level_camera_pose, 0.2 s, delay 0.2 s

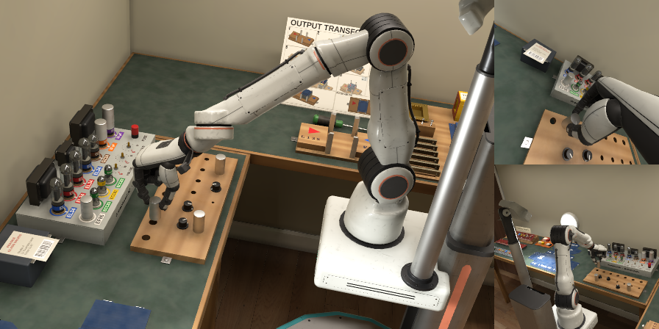R -140 1029 1256, -1 100 0, -92 -1 39, 11, tips 21 43 177, 23 87 178, 9 63 90, -14 59 80, -31 58 73. Base. Camera 1152, 5 58 81, 100 -9 0
R465757564499600500408499539011t500500500i500500500m500500500r500500500l500500500 B500500500

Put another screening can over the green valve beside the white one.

R442749571497600500407497536000t502523493i503478493m500501499r499502499l500500499
